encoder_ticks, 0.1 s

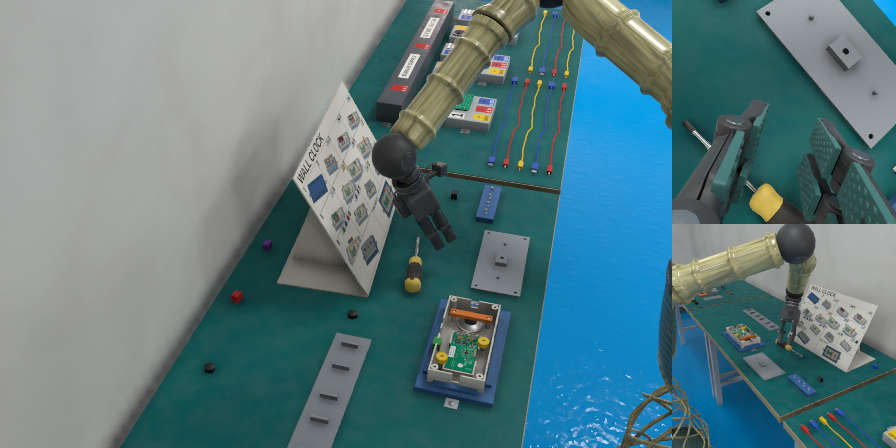R joints 119 40 42 111 -65 -82 21, 600 -272 80, -40 -24 -88, -53 85 1, 36. Torso joints 617. Base. Camera 496 1148 1105, 18 -79 -58, -97 -22 0
3401,2506,2524,3310,1308,1110,2287,36,617,0,0,2048

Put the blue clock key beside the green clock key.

3415,2573,2487,3261,1340,1092,2317,36,617,0,0,2048
